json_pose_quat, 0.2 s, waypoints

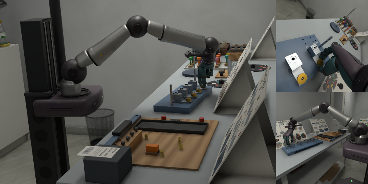R 628 265 56, 0 -2 -100, -25 97 -2, 26, tips 15 27 124, 23 68 125, 6 68 125, -10 40 66, -21 39 59. Base. Camera 718 -1793 568, -19 95 -25, 98 18 -6
{"arm": {"position": [0.628, 0.265, 0.056], "rotation": [0.001, -0.124, 0.992, -0.010], "gripper": 0.026, "thumb": [0.015, 0.027, 0.124], "index": [0.023, 0.068, 0.125], "middle": [0.006, 0.068, 0.125], "ring": [-0.010, 0.040, 0.066], "little": [-0.021, 0.039, 0.059]}, "base": [0.000, 0.000, 0.000]}

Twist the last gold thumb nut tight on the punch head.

{"arm": {"position": [0.629, 0.265, 0.055], "rotation": [0.000, -0.123, 0.992, -0.010], "gripper": 0.028, "thumb": [0.015, 0.026, 0.124], "index": [0.023, 0.067, 0.125], "middle": [0.006, 0.067, 0.125], "little": [-0.021, 0.039, 0.060]}}
